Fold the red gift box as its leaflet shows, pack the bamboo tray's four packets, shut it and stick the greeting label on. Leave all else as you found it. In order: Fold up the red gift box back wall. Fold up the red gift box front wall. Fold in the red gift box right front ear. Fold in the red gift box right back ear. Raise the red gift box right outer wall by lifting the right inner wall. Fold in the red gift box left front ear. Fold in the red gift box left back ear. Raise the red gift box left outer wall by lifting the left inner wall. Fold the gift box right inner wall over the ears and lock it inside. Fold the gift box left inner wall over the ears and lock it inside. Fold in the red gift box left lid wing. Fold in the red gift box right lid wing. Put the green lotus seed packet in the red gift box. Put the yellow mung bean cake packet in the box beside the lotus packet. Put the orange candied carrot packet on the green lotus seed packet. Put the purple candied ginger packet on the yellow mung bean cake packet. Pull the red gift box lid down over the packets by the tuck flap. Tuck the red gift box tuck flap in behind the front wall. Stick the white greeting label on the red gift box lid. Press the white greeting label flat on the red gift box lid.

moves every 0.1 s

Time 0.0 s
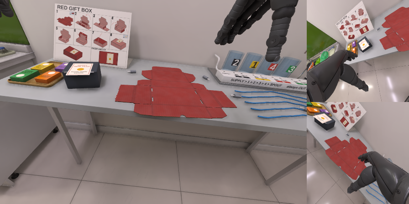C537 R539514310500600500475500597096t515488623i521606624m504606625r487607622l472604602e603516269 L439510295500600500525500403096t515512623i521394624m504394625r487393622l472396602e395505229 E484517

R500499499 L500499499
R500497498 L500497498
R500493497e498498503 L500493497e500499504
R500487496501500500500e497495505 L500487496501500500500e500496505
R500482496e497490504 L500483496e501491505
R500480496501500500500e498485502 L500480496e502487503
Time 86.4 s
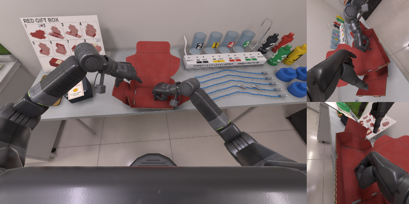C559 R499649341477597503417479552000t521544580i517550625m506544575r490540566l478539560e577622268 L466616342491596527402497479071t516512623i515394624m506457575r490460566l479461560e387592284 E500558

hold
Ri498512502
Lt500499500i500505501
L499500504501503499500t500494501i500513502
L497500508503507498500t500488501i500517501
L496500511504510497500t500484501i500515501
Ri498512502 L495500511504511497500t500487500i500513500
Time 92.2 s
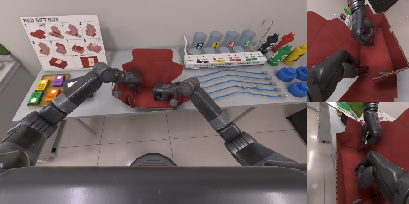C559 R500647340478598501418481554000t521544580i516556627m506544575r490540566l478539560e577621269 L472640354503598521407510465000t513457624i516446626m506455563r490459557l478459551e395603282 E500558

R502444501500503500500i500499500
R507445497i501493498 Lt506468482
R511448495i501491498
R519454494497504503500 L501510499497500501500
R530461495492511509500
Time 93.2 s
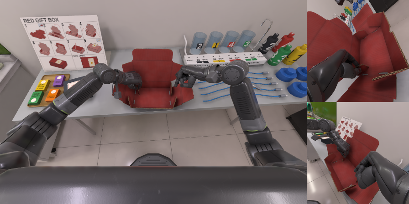C559 R524610334450586495451477584000t521544580i517547624m506544575r490540566l478539560e592618260 L472641354502598522407510464000t513456623i516445626m506455563r490457556l479459551e395604281 E500558

R538504490497524521500 L500510499
R534510489501524521500
R532512488503524522500
R531514488503524522500e467517430
R530515487503525522500
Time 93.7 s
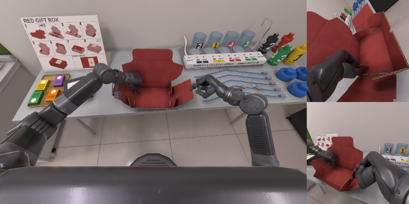C559 R540613329425562521498467594000t521544580i517547624m506544575r490540566l478539560e586626228 L472641354502598522407510464000t513456623i516445626m506455563r490457556l479459551e395604281 E500558

R524513490502520517500
R513507495501511509500
hold
hold
hold
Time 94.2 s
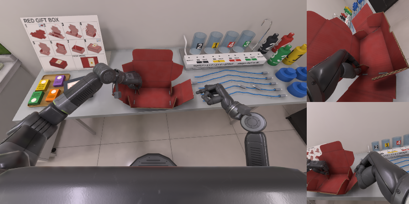C559 R546616327421550536521466592000t521544580i517547624m506544575r490540566l478539560e577628215 L472641354502598522407510464000t513456623i516445626m506455563r490457556l479459551e395604282 E500558

hold
hold
R499501503
hold
R499501503
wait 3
Rt500500501i500503501
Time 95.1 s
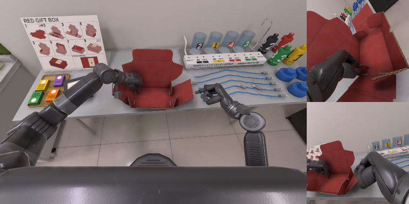C559 R546616328421550536521466592000t521544580i517547624m506544575r490540566l478539560e577628216 L472641354502598522407510464000t513456623i516445626m506455563r490457556l479459551e395604282 E500558

Rt499499514i498516504
Rt497484536i497536504
Rt495457542i498544501
Rt495446528i500543496l501500500
Rt497462510
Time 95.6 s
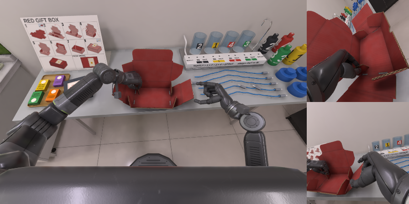C559 R546616328421550536521466592055t516501625i515597626m506544575r490540566l478539560e577628216 L472641354502598522407510464000t513456623i516445626m506455563r490457556l479459551e395604282 E500558

Rt499480499i500514496
Rt500492499
hold
Ri500501500
hold
hold
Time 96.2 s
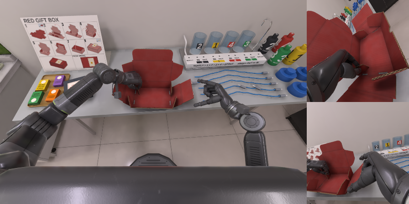C559 R546616328421550536521466592072t515488623i515606623m506544575r490540566l479539560e577628216 L472641354502598522407510464000t513456623i516445626m506455563r490457556l479459551e395604282 E500558

R511517502504497505500t500503501i500498501e500498494
R519535502508496508500t500505502i500498501e495500493
R516547502508497508500t500510503i500493502m500500498r500500498l500501499
R501544502505499505500t500502500i500499500m500500499r500500499l500501500
R484532502502499502500t500499499i500499500m500500501
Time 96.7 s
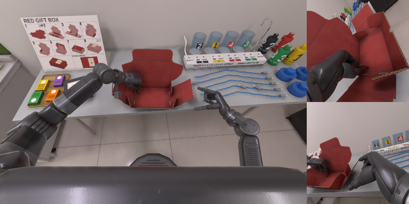C559 R550630328415539537520460589061t515495625i515599626m506544573r490540565l478539559e572629214 L472641354502598522407510464000t513456623i516445626m506455563r490457556l479459551e395604282 E500558

R472519503t500496499m500500501r500500501e487503499
R465508503e497500497
R464503503e498499496
R464501502e502499498
R465500502e501500499
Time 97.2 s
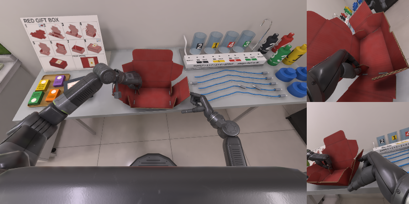C559 R534636329415538536520459589064t515491624i515598626m506544574r490540566l478539559e568630213 L472641354502598522407510464000t513456623i516445626m506455563r490457556l479459551e395604282 E500558

R468500502i500505499e498501500
R472500502i500506498e492502501
R477500503i500506498e494502502
R482500502e499501502
R490500502e502500502
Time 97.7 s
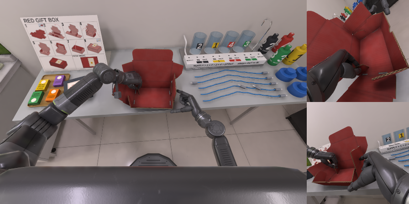C559 R522636329415538536520459589068t515491624i515604624m506544574r490540566l478539560e567631214 L472641354502598522407510464000t513456623i516445626m506455563r490457556l479459551e395604282 E500558

hold
hold
Ri501499501
hold
R500500502t500506500i501490501
R499500504t500512500i501488501
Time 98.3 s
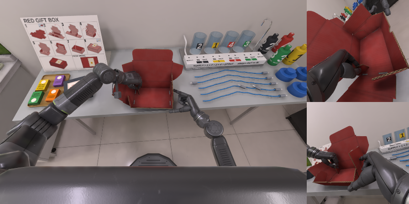C559 R521636329415538537520459589066t515492624i515603625m506544574r490540566l478539560e567631214 L472641354502598522407510464000t513456623i516445626m506455563r490457556l479459551e395604282 E500558

R499499505t499512500i500488501
R499499505t499498500i500486501
R498499504t499501500i500495501
R498500504t500505501i501491502m500500498r500500498l501500498
R497500504t501515501i501487501m500500497r500500497
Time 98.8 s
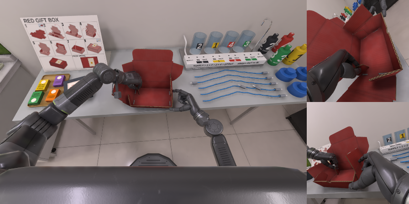C559 R520635330415538537520459589054t515499625i514592625m506544574r490540566l479539559e567631216 L472641354502598522407510464000t513456623i516445626m506455563r490457556l479459551e395604282 E500558

R498500505m500500497l501500497
R497500505m500500497r500500497
R497500505t500507500i501490500m500500497r500500497l501500498
R497500505t500507499i501490500m500500497l500500498
R497500505t501507499i501490500m500500497r500500497l500500498
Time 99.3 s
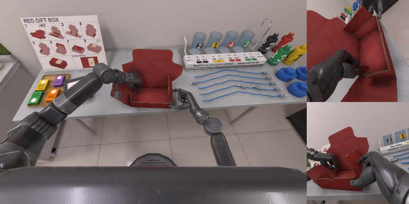C559 R520634332415538537521459589041t515509625i515585626m506544569r490540561l479540556e567631217 L472641354502598522407510464000t513456623i516445626m506455563r490457556l479459551e395604282 E500558

R496500504t501508499i501490499m500500497l500500498
R496501504t501510499i501489499m500500497r500501497l500501498
Rt500511499i501489499m500500497l500501498
Rm500500497r500501498l500501498
Rt501507500i501492500m500501498r500501498
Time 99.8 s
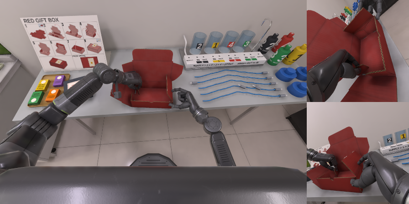C559 R520634333415538537521459589037t515511624i515582625m506544564r490541558l478541552e567631218 L472641354502598522407510464000t513456623i516445626m506455563r490457556l479459551e395604282 E500558

Rt501505500i501494500r500502499
Rt501503500i501495500m500500502r499501501l500500501
R497501502499499499500t501502500i501497500m500499504r500500503l500500502
R494501503496502494500t500501500m500499505r500499504l501499503
R490501505493504488500i500498500m500500504r500499504l501499503
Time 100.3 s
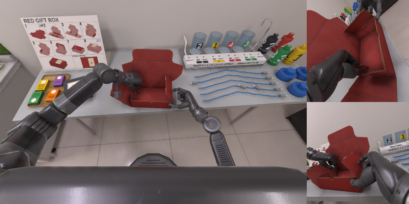C559 R519634333418543538520460589037t514510624i515581625m506544568r490541560l479540554e566632218 L472641354502598522407510464000t513456623i516445626m506455563r490457556l479459551e395604282 E500558

R486501505490506484500i500499500m500500504r500499503l501499503e468505503
R483503505487506483500t501502500r500500503e462506507
R481504505484506483500m500500502r500500502l500500502e465505514
R480505506482505483500t501501500m500500502e471505522
R483505506480505483500r500500501e482504532
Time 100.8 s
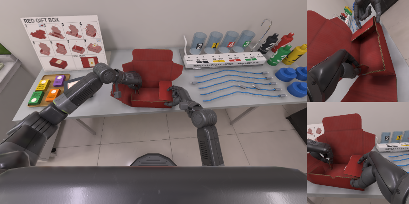C558 R513634335437570533521474594040t514509624i515585625m506544572r490541564l479540557e552634223 L472641354502598521407510464000t513456623i516445626m506455563r490457556l479458551e396604282 E500558

R485507506477504483500l500500501e493503542
R491509506477503484500e506501548
R497510505479502486500e516498549
R502509503485501490500e515497535
Ri499499500m500500501r500499501e508498518
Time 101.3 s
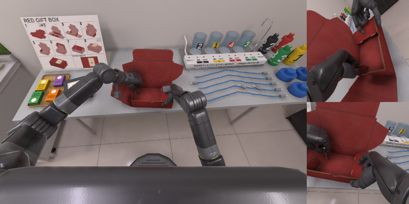C559 R511637335455589511522498598040t516508624i516582625m506544572r490541564l478540558e554634242 L472641354503598521407510465000t513456623i516445626m506455563r490457556l479458551e396604282 E500558

R502504501
hold
hold
hold
R502507501494500494500e506497514 Lt507467482i508535479
R503510501490500488500t499501500i499500500l500500501e513494527
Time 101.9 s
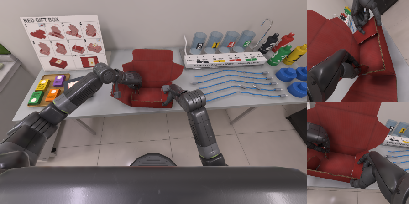C559 R511638335457590509521500598039t516509624i516583625m506544573r490540565l478540558e555634245 L472641354502598521407510464000t513456623i516445626m506455563r490457556l479458551e396604282 E500558

R504510502489499482500t499500500i499502500m500500501r500500501e520490538 Lt507466481i508536478
R505511503491497480500t499499500i499503500e523487540
R508512503494496480500e523487535
R510513504496495481500i499503500e516489526
R510512504497495482500i499504500m500501502r499501501e508492519
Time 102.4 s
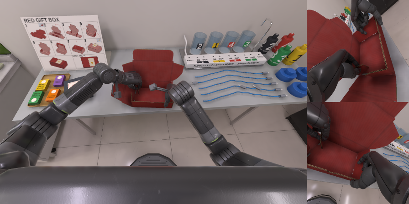C559 R513641336487599499517503598042t515507624i515584625m506543573r491540565l478540559e565628262 L472641354503598521407510465000t513456623i516445626m506455563r490457556l479458551e396604282 E500558

R509512503497495482500t500501500
R509512502498495482500i499504500 L501507500
R508511501498495482500l501499500 L501504500
R508511500499495482500r500501501 L501502501
R507510497498495483500 L502500502
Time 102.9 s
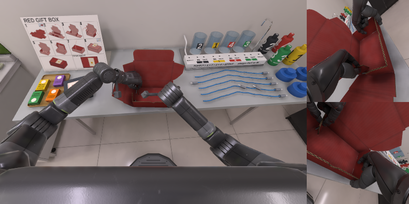C559 R517643336518598499509499600042t515508624i516586626m506544575r490540566l479539559e565625268 L472640353502598520407510465000t513456623i516446626m506455563r490457556l478459551e396603282 E500558

R506509497498496484500r500500501
R505508497497498486500i497502500 L501499501
R504508498498499491500m500500499
Ri496500500
hold
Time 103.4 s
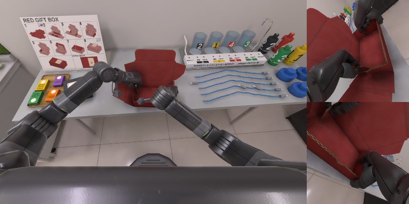C559 R518644335535593501504497600043t515508624i515588626m506544575r490541567l479539559e564624271 L472640353502598520407509465000t512456623i516446625m506455563r490457556l478458551e396603282 E500558

Ri497499499 L502500500
Ri499499499r499499499 Lt510466481
Ri501499500
R502501499499500500500t500503500i502497500r500500499 Lt511466480i507534479
R502501499499500497500t500505500i502494500
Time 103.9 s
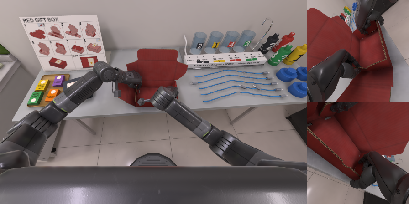C559 R519645334536593499504499600042t515508624i514587625m506544574r489540566l479539559e564624270 L472640353502598519407509465000t511456623i517447625m506455563r490457556l478458551e396603282 E500558

R503502499499500494500t501518499i502481499m500500497r501501498l500501498
R502503499t502531495i503468495r500500497l501500497
R501504500500501497500t500498500i500502500m500500501r500500501l500500501
R499504500t500488500i498515501m500500502r500500501l500500502
R497504500t500478501i498525502r500500502l500500502
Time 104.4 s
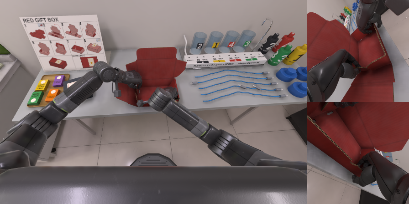C559 R519647334542591498505500600026t515519624i516575625m506544574r490540566l479539559e562624271 L472640353502598519407509465000t511456623i517446625m506455563r490457556l478458551e396603282 E500558

R497503500t500491500i499516500 Lt511466480
R498503500500500499500t500499500i499510499
R498502500i499505500
R498501499500500498500i499501500
R498501499i500499500
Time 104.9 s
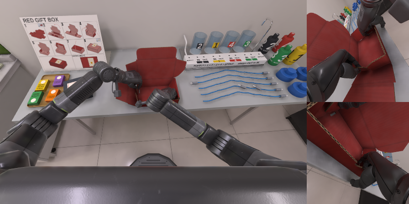C559 R518648334543590498505500600042t515510624i514590625m506544574r490540566l479539559e561624271 L472640353502598520407509465000t511456623i517446625m506455563r490457556l478458551e396603282 E500558

Ri500497500
Ri501496500 Lt512465480
Ri501495501
Ri501494501
Ri502493501
Ri502492500
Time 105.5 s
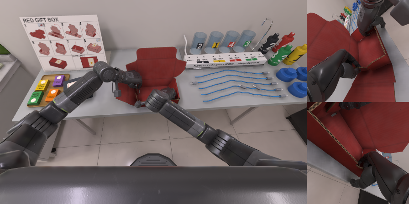C559 R517648334544590499505499600040t515511624i514588625m506544574r490540566l479539559e560624271 L472640353502598519407509465000t512456623i517446625m506455563r490457556l478458551e396603282 E500558

Ri502491500
R499494497499503503500t500503500i501495500r500500499 L500503499
R496482493498507509500t500499500i500498500r499500500 L500508498
R492473493498507515500r499500500e493500501 L500510497
R491473496499501519500i499501500r500500501 L499509498t513465480i507533480
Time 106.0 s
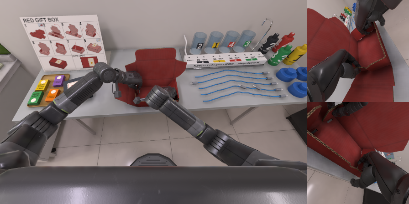C559 R515643333534594495511502599038t515511624i516584625m506544574r490540566l479539559e559624271 L473640353503598520407510465000t512456623i517447625m506455563r490457556l478458551e396603281 E500558

R492475501498488516500i499500500r501500500
R494474505497473509500
R497471509497461502500i499500500
R502471512498453498500
R505473513499449496500
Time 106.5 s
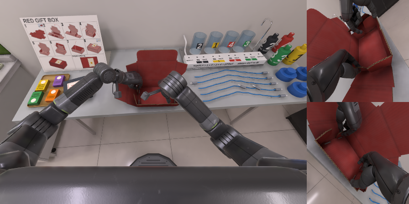C559 R511631335522597502465506593039t515510624i515584625m506544574r491540566l479539559e567620276 L473641353503598520407510465000t512456623i517446625m506455563r490457556l478458551e395604281 E500558

R508478513500448496500
R509485513502448496500
R510492512503449496500
R510502513503451496500
R509515513503453498500
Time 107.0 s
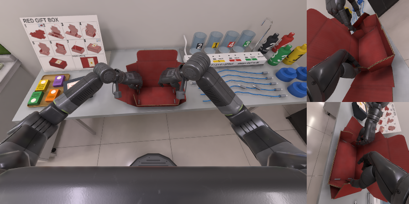C559 R515624342520595524407510535039t515510624i515584625m506544574r491540566l479539559e583609282 L473641353503598520407510465000t512456623i517446625m506455563r490457556l478458551e395604281 E500558

R507519511502463500500
R504511506501480501500
Rt500499500 Lt514465479
R499500500
hold
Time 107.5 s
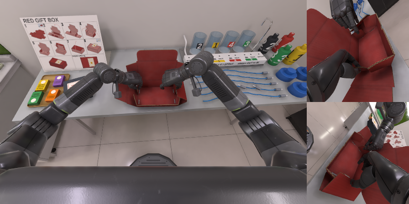C559 R517629345510595530401510503040t515509624i515584625m506544574r491540566l479539559e587606282 L473641353503598520407510465000t512456623i517446625m506455563r490457556l478458551e395604281 E500558

hold
Rt500500501
hold
R499500499
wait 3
R500491500t501493499i500507500 L497509499
R501482499499502501500t501485499i500513500 L497510499
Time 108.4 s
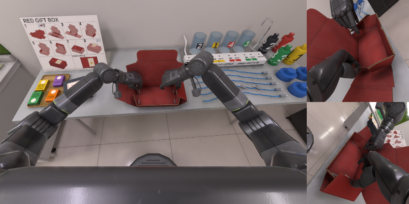C559 R517628344511595530401510503042t515508625i515585625m506544574r491540566l479539559e587606282 L473641353503598520407510465000t512456623i517446625m506455563r490457556l478458551e395604281 E500558

R508479498496509505500t501481498i501517499
R516484495492517511500t500488499 L497510500t515465479
R521489493490521514500t500495500
R522490493489522515500i500501500 Lt508466481i507535479
R522490493489523515500
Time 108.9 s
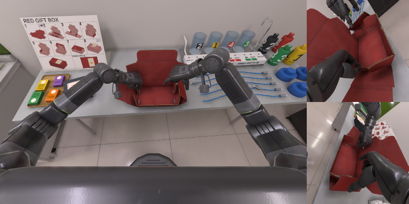C559 R524621341500598517404495528068t515490624i516602625m506544574r491540566l479539559e593607277 L473641353503598521407510465000t512456623i517446625m506455563r490457556l478458551e395604282 E500558

R522490493488523516500
R522490493488523516500 L497510500
R522490493489522515500
R522491493489522514500e510507473
R522491493489523515500
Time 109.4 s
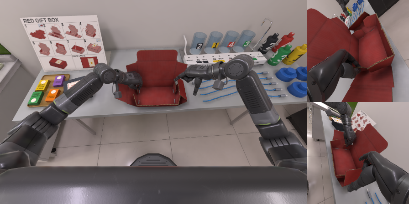C559 R534616337478597503426481564067t515491624i515602625m506544574r491540566l479539559e600610264 L473641353503598520407510465000t511456623i517446625m506455563r490457556l478458551e395604282 E500558

R522493493489523516500
R521495494490522516500
R520499495493520519500
R519504496496518522500
R518508497499518523500
